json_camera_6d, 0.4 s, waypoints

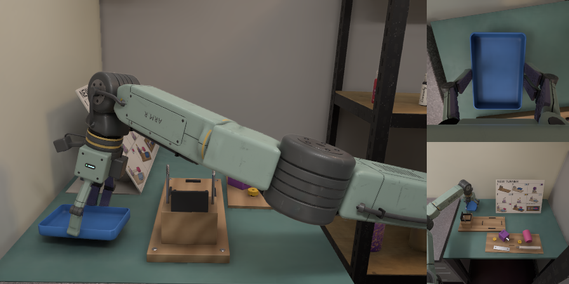R -239 140 743, -29 91 28, 11 -26 96, 96. Base. Camera 392, 3 -96 -27
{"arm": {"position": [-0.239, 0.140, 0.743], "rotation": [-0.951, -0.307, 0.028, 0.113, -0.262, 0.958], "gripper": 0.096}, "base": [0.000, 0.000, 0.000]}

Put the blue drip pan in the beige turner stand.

{"arm": {"position": [-0.171, 0.104, 0.812], "rotation": [-0.759, -0.387, 0.523, 0.621, -0.192, 0.760], "gripper": 0.092}, "base": [0.000, 0.000, 0.000]}
